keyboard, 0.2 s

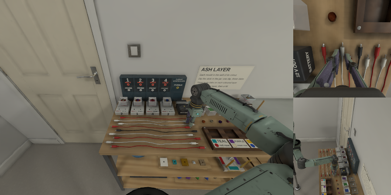R 282 519 435, 4 100 0, -1 0 -100, 17. Base. Camera 1344, 0 59 81, 100 0 0

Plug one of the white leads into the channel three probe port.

> f6
